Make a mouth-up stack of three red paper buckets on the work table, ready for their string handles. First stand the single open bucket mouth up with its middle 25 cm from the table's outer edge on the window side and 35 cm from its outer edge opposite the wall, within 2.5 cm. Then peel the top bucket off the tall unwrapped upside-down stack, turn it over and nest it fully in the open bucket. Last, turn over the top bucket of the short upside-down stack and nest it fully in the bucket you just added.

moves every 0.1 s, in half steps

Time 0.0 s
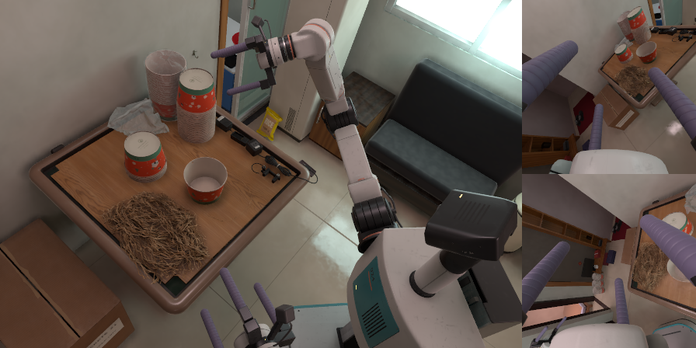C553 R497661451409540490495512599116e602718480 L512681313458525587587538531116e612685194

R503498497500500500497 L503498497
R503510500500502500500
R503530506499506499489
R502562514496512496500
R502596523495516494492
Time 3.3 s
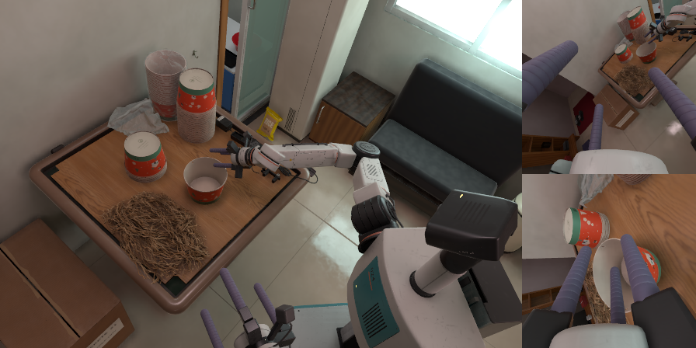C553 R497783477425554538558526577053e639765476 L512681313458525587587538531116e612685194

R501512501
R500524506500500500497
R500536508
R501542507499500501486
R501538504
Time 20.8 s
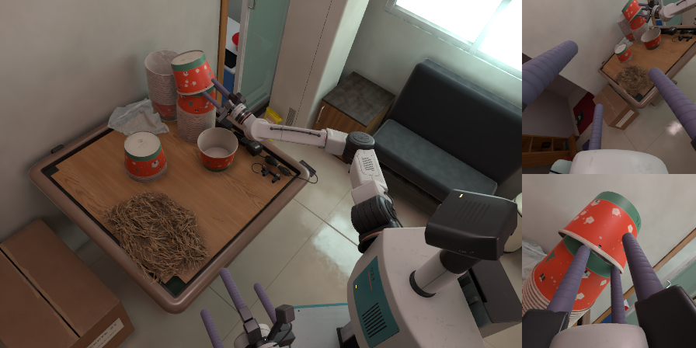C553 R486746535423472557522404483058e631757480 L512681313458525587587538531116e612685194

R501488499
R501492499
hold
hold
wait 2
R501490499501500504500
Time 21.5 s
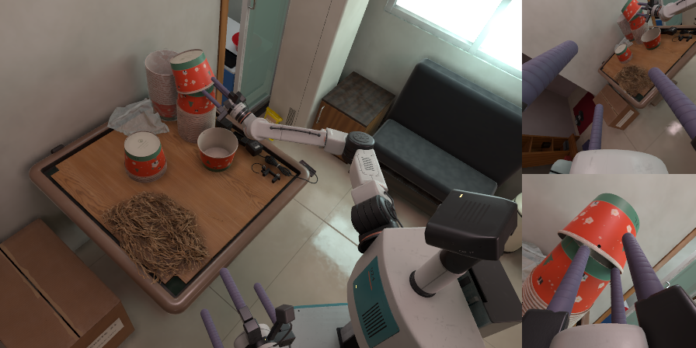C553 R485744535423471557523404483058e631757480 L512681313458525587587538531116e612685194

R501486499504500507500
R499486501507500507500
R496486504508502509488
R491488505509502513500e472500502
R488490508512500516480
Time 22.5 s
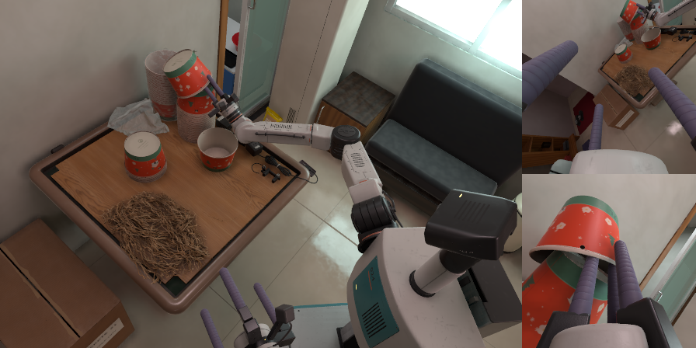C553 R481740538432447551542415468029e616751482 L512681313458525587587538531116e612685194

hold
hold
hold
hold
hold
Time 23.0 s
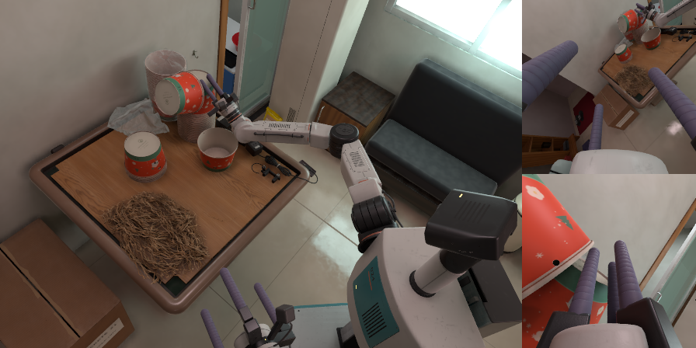C553 R481739538434444550544417467029e615750482 L512681313458525587587538531116e612685194

hold
hold
hold
hold
hold
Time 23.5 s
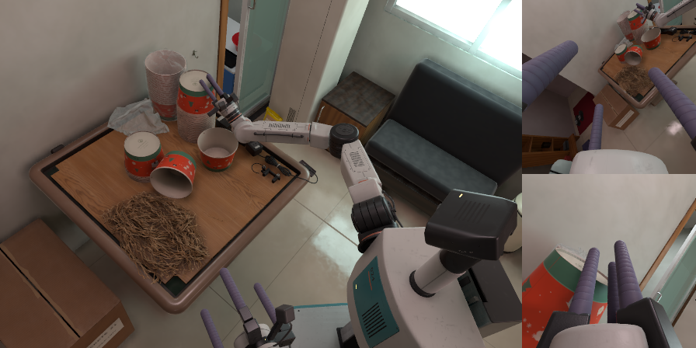C553 R481739538434444550544417467029e615750482 L512681313458525587587538531116e612685194

hold
hold
hold
hold
R503496494
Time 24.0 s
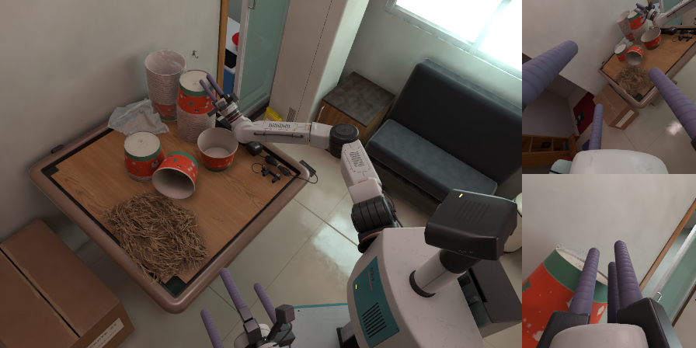C553 R481739538434444550544417467029e615750482 L512681313458525587587538531116e612685194

R509488483497504500500
R517480471492510497503
R521474461487514495500
R520472454487514495500
R519474447486516494500
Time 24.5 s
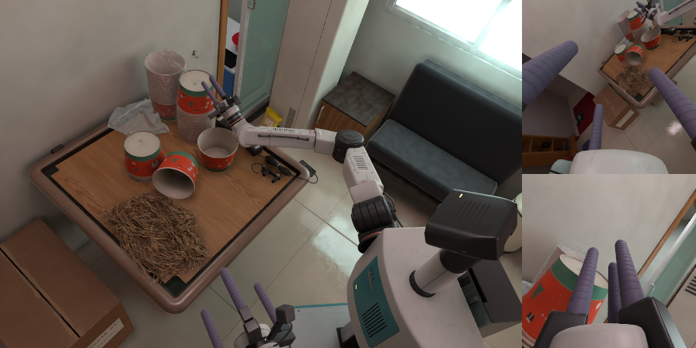C553 R484735530437451560539413470032e622757480 L512681313458525587587538531116e612685194

R516476441485518495504
R509478434483520494500e482496501
R504484428482522492500
R498492431483520494500
R495498436485518492500
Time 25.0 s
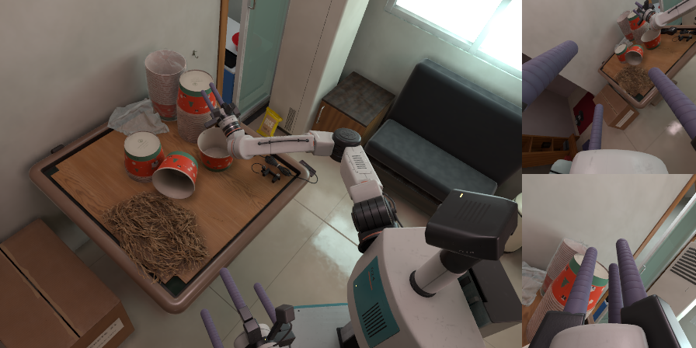C553 R486731512447466578528407479036e616754481 L512681313458525587587538531116e612685194

R492500442486516494504
R492502450487514495500
R493506460490514495500
R493506463490512495500
R491504461489510497500e436412481
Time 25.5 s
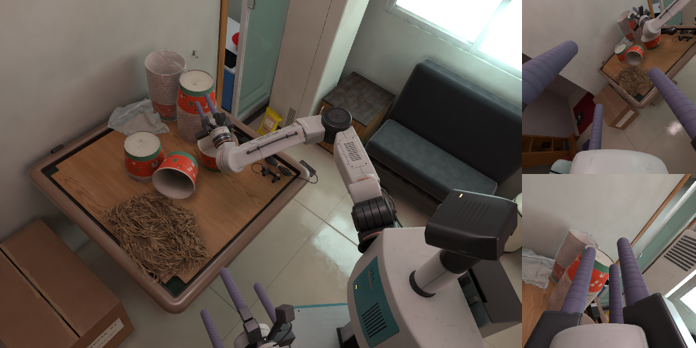C553 R483733500456477587521403485040e600729481 L512681313458525587587538531116e612685194

R490508457489512497500e432422474
R485514449487514495503e418422462
R481518444486516494500e412428453
R479522440483518494505
R477530437482520492500
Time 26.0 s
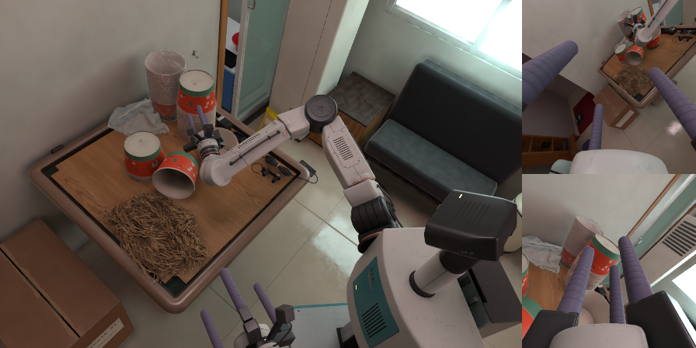C553 R479737488466488593516401493044e579710471 L512681313458525587587538531116e612685194

R477536434482520492500
R475544433479522492500
R473552433476524492500
R471558434478524491500
R472560438478522491503
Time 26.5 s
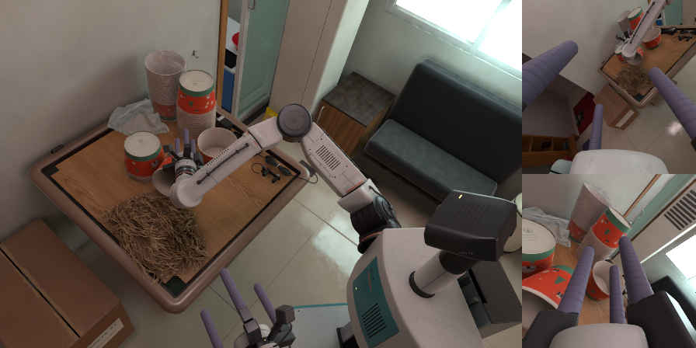C553 R470752468489510599508401511045e555705450 L512681312458525587587538531116e613685194

R475560444478522491500
R479560448479522492500
R480558453480520494500
R482556457482518495500
R482550463487512495500
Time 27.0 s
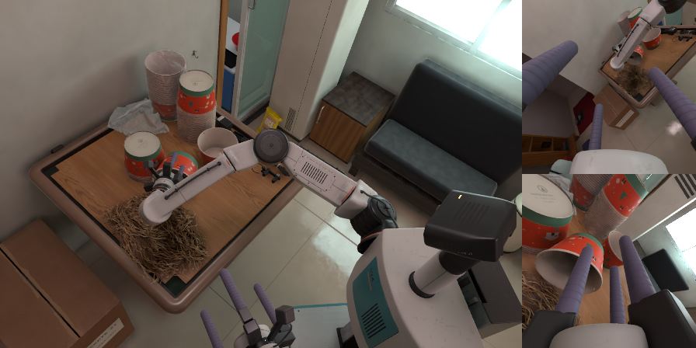C553 R464767455509527596505404526048e540715432 L512681312458525587587538531116e613685194

R483544467492506497500
R485538473
R487532477
R492520486
R499506496
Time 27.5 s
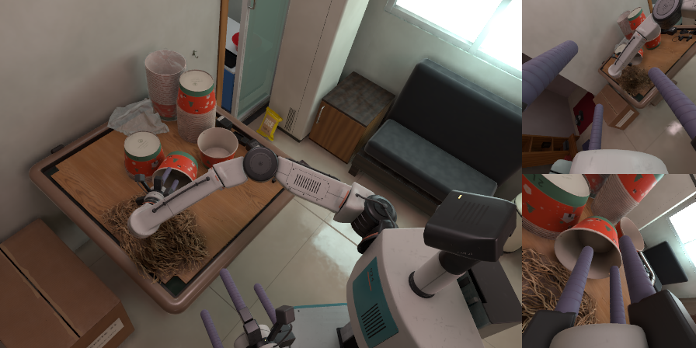C553 R459779446514532594504405531048e535723423 L512681312458525587587538531116e613685194

hold
hold
hold
R507502513
R512508527
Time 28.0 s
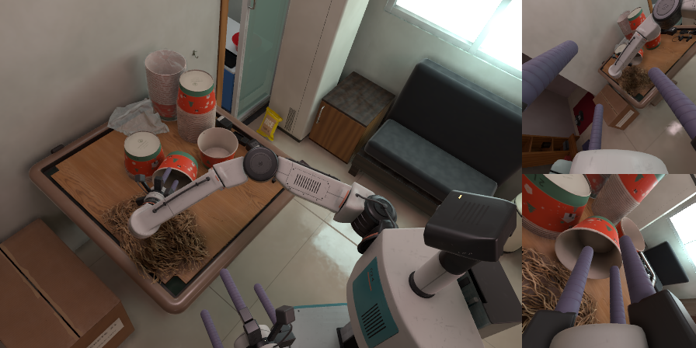C553 R459779447514532594505405531048e535723424 L512681312458525587587538531116e613685194

R513514537497500500500
R510516543499500501497
R510514543
R509512539500500500500
R507508531500500500494
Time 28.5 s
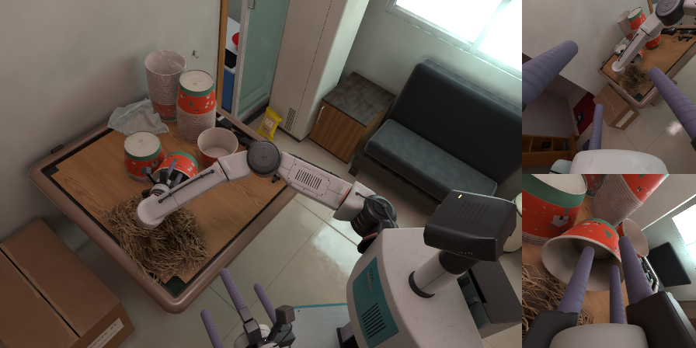C553 R461784458514532594505405532045e538726432 L512681312458525587587538531116e613685194

R506504524500500500479
R505498514
R504496507500500500485
R503494503
R503496500
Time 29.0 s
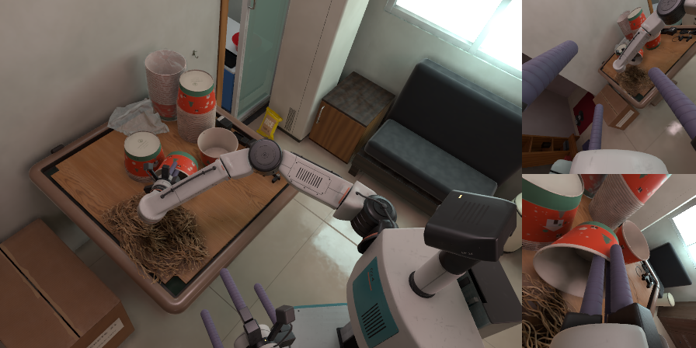C553 R462784462514532594505405532012e539727434 L512681312458525587587538531116e613685194

R503496500500500500494
R503496500500500500494
R503498500500500500494
hold
hold
hold
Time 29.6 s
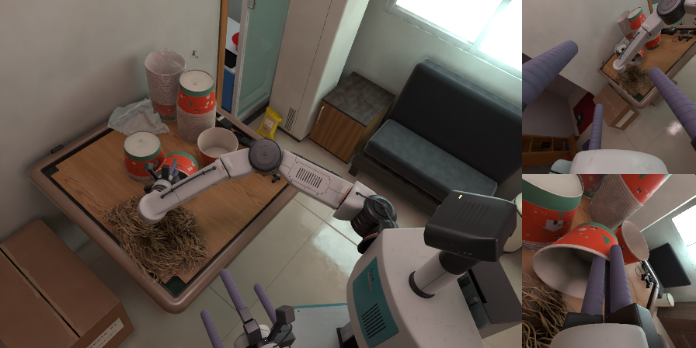C553 R462784462514532594504405531011e539726434 L512681312458525587587538531116e613685194

R504486499
R506472497
R507458496
R509448495
R509442492
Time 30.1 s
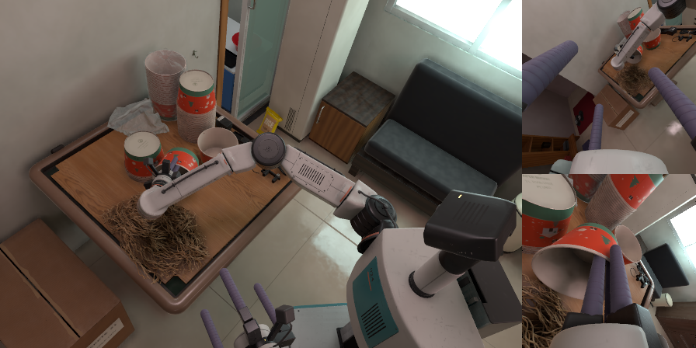C553 R463774461513532594504405532010e540720435 L512681312458525587587538531116e613685194

R509444492
R506456495
R504472496
R503484497
hold
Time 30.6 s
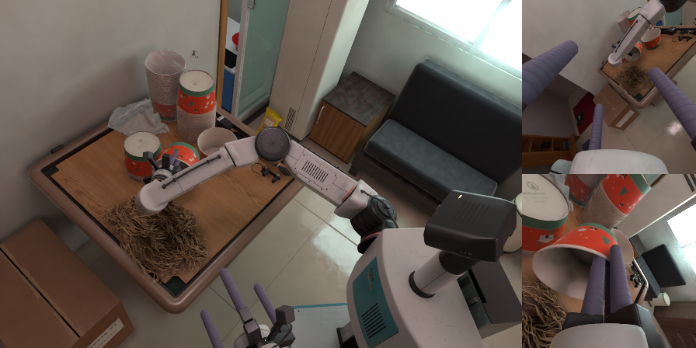C553 R464766460514532594504405532010e542713435 L512681312458525587587538531116e613685194

hold
hold
R503498500
hold
hold
R503498500
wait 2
R508494509496504504500
R514488517490506507500
R518482522487508509500
